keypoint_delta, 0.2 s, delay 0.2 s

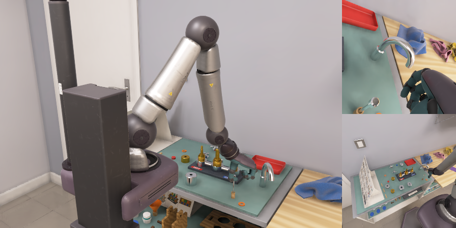R 260 617 1047, 0 100 0, 97 0 25, 21, tips 16 22 107, 17 72 107, 6 44 74, -10 40 65, -21 39 59. Base. Camera 724, 0 32 95, 100 1 0

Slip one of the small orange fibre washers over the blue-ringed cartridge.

R503569489496500499504500501t500500500i499501500m500500500r500500500l500500500 B500500500
